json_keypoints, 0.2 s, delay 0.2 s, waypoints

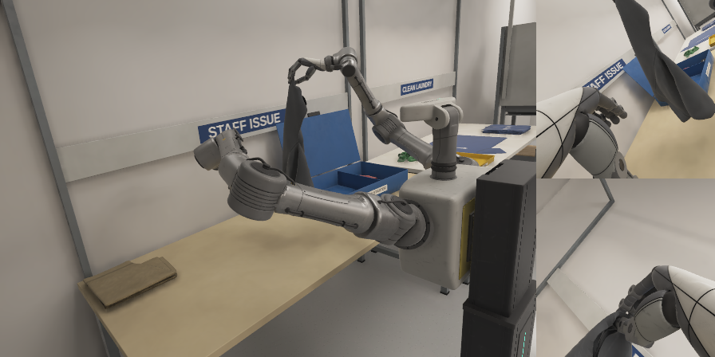R 709 -83 1502, 58 41 -71, 58 41 71, 0, tips 18 49 132, 25 62 135, 7 61 135, -12 56 131. L 628 320 1202, 27 -32 -91, -59 69 -42, 99, tips 9 7 134, 25 -109 135, 6 -109 135, -11 -109 132. Base. Camera -348 971 1549, 74 -60 -29, -65 -75 -11
{"right": {"points": [639.4, -131.4, 1586.7, 702.8, -86.6, 1494.7, 714.4, -78.5, 1508.8], "thumb": [18.5, 48.6, 131.5], "index": [25.4, 61.7, 135.3], "middle": [7.0, 60.6, 135.2], "ring": [-11.6, 55.8, 131.1]}, "left": {"points": [595.1, 358.7, 1310.9, 593.2, 361.0, 1177.0, 662.9, 278.8, 1227.5], "thumb": [9.2, 6.6, 133.9], "index": [24.7, -108.7, 135.3], "middle": [6.3, -108.5, 135.4], "ring": [-11.3, -108.7, 131.6]}, "base": [0.0, 0.0, 0.000]}

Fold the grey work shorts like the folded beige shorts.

{"right": {"points": [639.0, -131.9, 1587.0, 702.1, -87.3, 1494.6, 713.8, -79.1, 1508.7], "thumb": [20.4, 67.5, 122.6], "index": [22.3, 46.0, 128.4], "middle": [6.2, 52.9, 131.5], "ring": [-11.6, 56.7, 131.1]}, "left": {"points": [595.6, 359.3, 1311.1, 592.7, 361.7, 1177.2, 662.9, 279.8, 1227.0], "thumb": [9.5, 6.1, 134.0], "index": [24.7, -108.3, 135.3], "middle": [6.4, -108.8, 135.4], "ring": [-11.3, -108.3, 131.6]}, "base": [-0.1, 0.4, 0.000]}
